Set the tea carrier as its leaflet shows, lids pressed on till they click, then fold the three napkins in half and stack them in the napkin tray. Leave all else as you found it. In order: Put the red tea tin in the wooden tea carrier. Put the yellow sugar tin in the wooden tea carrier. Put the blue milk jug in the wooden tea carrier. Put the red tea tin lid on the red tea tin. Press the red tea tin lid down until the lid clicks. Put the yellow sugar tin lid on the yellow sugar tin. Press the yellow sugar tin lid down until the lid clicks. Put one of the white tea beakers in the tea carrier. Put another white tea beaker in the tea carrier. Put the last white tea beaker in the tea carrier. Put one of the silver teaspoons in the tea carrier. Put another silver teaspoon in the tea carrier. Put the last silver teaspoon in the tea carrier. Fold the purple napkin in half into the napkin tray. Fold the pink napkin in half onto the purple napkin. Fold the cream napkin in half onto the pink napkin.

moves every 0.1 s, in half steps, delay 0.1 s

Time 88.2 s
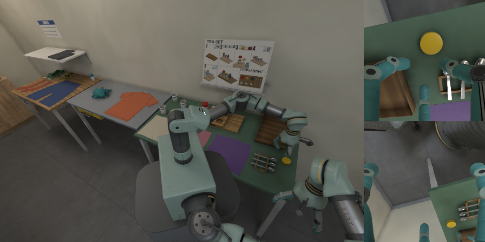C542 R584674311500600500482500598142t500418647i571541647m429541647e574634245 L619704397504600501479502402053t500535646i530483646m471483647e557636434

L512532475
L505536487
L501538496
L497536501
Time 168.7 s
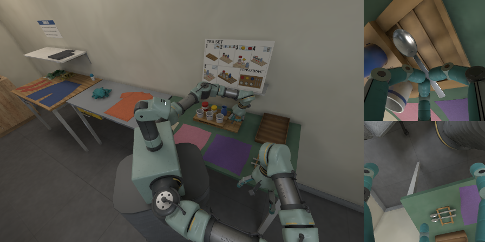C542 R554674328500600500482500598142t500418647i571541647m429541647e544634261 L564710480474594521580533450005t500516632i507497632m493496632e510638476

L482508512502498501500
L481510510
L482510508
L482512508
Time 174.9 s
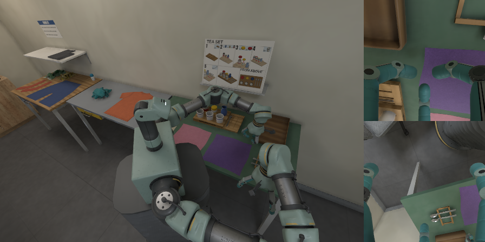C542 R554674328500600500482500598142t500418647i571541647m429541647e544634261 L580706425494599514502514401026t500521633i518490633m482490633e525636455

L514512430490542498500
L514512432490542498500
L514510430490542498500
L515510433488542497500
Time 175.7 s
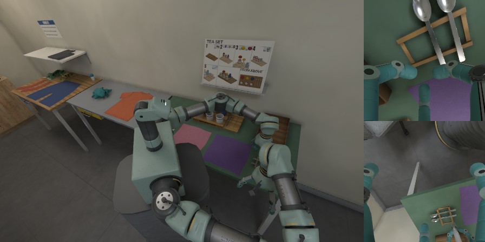C542 R554674328500600500482500598142t500418647i571541647m429541647e544634261 L586711401500600503455502411026t500521633i518490633m482490633e531640442

L505520470496512500500
L502528477498506499500
L501532481
L500530485
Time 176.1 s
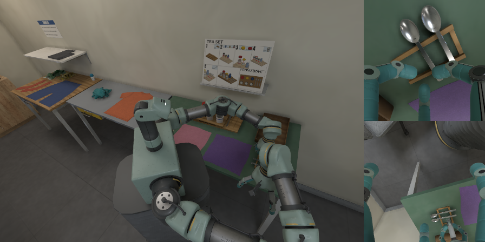C542 R554674328500600500482500598142t500418647i571541647m429541647e544634261 L588715395500600500446500416026t500521633i518490633m482490633e532643438

L499520491
hold
hold
hold
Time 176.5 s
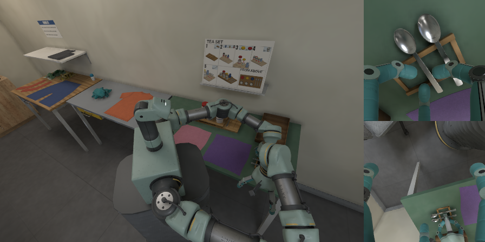C542 R554674328500600500482500598142t500418647i571541647m429541647e544634261 L588719393500600500446500416026t500521633i518490633m482490633e533646436

hold
hold
L497498503
hold
hold
L497496503
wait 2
L497502501
L497508501
L497512501e500518494
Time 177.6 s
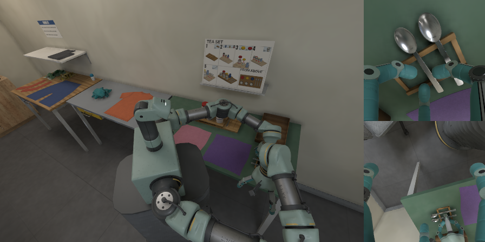C542 R554674328500600500482500598142t500418647i571541647m429541647e544634261 L588719393500600500446500416026t500521633i518490633m482490633e533646436

L497510501e500522496
L497506503e502518494
L497504503e503510493
Lm499500500
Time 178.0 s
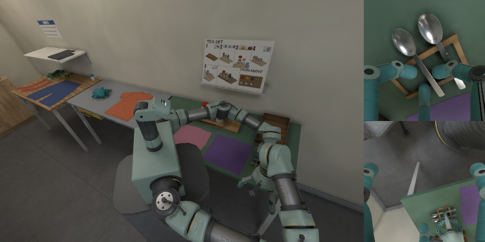C542 R554674328500600500482500598142t500418647i571541647m429541647e544634261 L588721393500600500446500416026t500521633i518490633m482490633e533649436

L497500501m499499500
hold
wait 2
Lt500495500i495503500m504502501
hold
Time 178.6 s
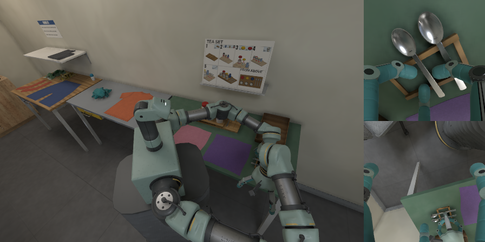C542 R554674328500600500482500598142t500418647i571541647m429541647e544634261 L588722393500600500446500416026t500521633i518490633m482489632e533649436

Lt500495500i495503500
Lt500496500i495503500m504503500
Lt500496500i495503500m505503500
Lt500496500i495503500
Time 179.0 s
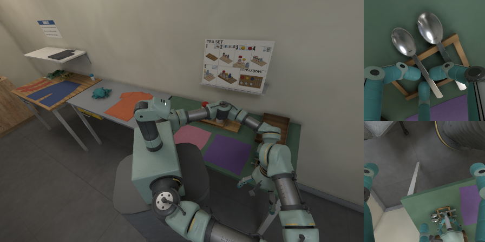C542 R554674328500600500482500598142t500418647i571541647m429541647e544634261 L588722393500600500446500416015t500515633i512493633m486492633e533649436

Lt500501499i499500499m505503499
Lm505504499
Lt500501499m505504499
Lm504504500
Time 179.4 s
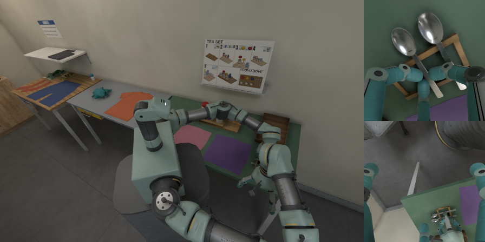C542 R554674328500600500482500598142t500418647i571541647m429541647e544634261 L588722393500600500446500416009t500516633i509494633m491494633e533649436

Lt500498499i499501499m501502499
Lt500496498i496503498m503503497
Li495503497m503503496
Lt500496498
Lt500496498
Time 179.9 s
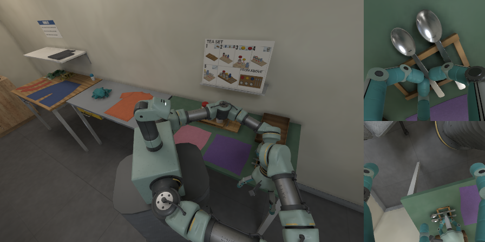C542 R554674328500600500482500598142t500418647i571541647m429541647e544634261 L588722393500600500446500416005t500515632i508495632m494495632e533649436

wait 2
L497492501
L497486501
L497480501
L497478501
L496480500
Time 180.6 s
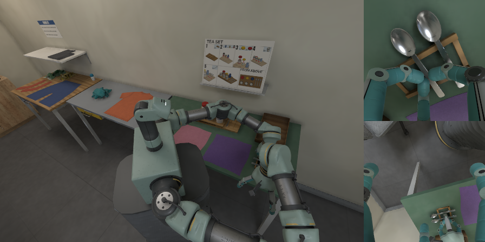C542 R554674328500600500482500598142t500418647i571541647m429541647e544634261 L589720393500600500446500416005t500515632i507494632m494495632e533648436

L496482500
L497486501
hold
hold
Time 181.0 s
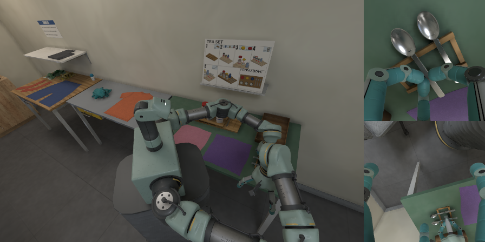C542 R554674328500600500482500598142t500418647i571541647m429541647e544634261 L588717393500600500446500416005t500515632i507494632m494495632e533646436

hold
L495480507
L493466512
L492458520500496500500
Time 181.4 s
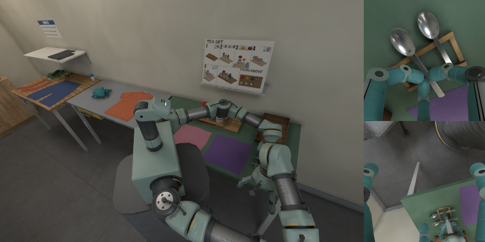C542 R554674328500600500482500598142t500418647i571541647m429541647e544634261 L588716394500600500446500416005t500515632i507494632m494495632e533646436

L492464527500490500500
L489474539500480500500
L487484549500472500500
L486490559500466500500
